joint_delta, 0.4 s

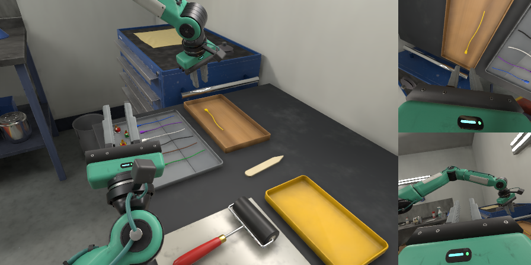R joints 45 -3 -50 75 -33 57 -86, 524 230 248, -34 81 48, 91 41 -5, 24. L joints -47 134 9 78 110 -54 143, 632 641 133, 9 35 -93, -73 -61 -30, 24. Torso joints 636. Camera 695 -151 483, -6 82 -57, 100 9 2

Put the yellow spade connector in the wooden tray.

R500500500501500500500500 L502500500500501497499500
